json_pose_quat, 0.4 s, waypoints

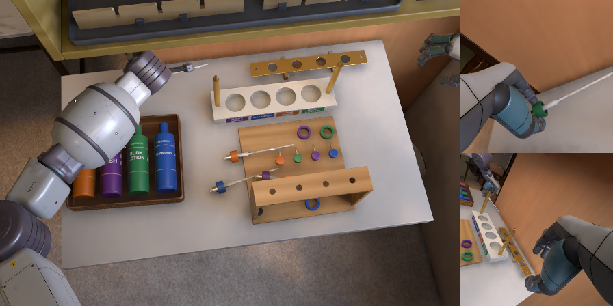R 738 -472 269, 23 21 -95, 70 64 31, 50, tips 21 23 153, 30 93 155, 6 93 154. L 902 229 91, -3 9 -100, -96 -28 0, 14, tips 21 -34 153, 23 -81 155, 9 -55 79. Base. Camera 263 77 1195, 33 -4 -94, -13 -99 0
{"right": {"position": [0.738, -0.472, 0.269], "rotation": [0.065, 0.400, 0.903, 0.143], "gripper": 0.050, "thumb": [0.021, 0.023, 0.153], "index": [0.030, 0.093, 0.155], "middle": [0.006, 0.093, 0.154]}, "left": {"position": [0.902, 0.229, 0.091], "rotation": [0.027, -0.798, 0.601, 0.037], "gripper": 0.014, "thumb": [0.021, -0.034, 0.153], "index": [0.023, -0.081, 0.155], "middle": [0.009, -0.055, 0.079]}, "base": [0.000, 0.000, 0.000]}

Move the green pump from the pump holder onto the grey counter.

{"right": {"thumb": [0.021, 0.022, 0.153], "middle": [0.006, 0.092, 0.154]}, "left": {"position": [0.905, 0.232, 0.064], "rotation": [0.021, -0.804, 0.594, 0.029], "gripper": 0.000, "thumb": [0.023, -0.049, 0.149], "index": [0.025, -0.066, 0.151]}}
